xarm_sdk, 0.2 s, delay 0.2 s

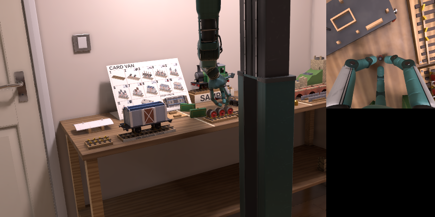R -151 -504 36, -28 0 -96, 49 86 -14, 22, tips 0 -20 153, 17 10 152, -17 10 153. Base. Camera 448 1103 436, -16 -96 -24, -98 18 -7
arm.set_servo_cartesian([-150.5, -503.8, 36.0, -171.9, -13.9, 148.6])
arm.set_gripper_position(127)
arm.move_thumb(0.0, -19.6, 152.7)
arm.move_index(16.5, 9.5, 152.3)
arm.move_middle(-16.7, 9.6, 152.7)
base.move(0.0, 0.0, 0.0)

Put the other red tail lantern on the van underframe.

arm.set_servo_cartesian([-151.2, -504.5, 20.9, -171.8, -13.9, 148.6])
arm.set_gripper_position(128)
arm.move_thumb(0.0, -18.8, 152.7)
arm.move_index(16.0, 9.5, 153.1)
arm.move_middle(-15.9, 9.4, 152.8)
